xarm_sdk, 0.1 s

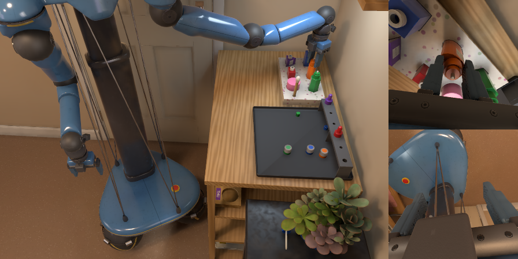R 147 -228 725, -14 3 -99, -35 -94 2, 94. L 160 848 934, 0 1 -100, 100 10 0, 32. Base. Camera 1098 -107 1821, -65 25 -72, 40 91 -5
right.set_servo_cartesian([147.1, -228.0, 725.1, 178.6, 7.9, -20.5])
right.set_gripper_position(850)
left.set_servo_cartesian([160.2, 847.7, 934.1, 179.9, -0.4, 95.7])
left.set_gripper_position(289)
base.move(0.0, 0.0, 0.0)

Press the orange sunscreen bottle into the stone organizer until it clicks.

right.set_servo_cartesian([147.8, -224.7, 726.6, 178.3, 7.8, -20.6])
left.set_servo_cartesian([160.1, 847.4, 919.4, 180.5, 0.4, 95.7])
left.set_gripper_position(288)
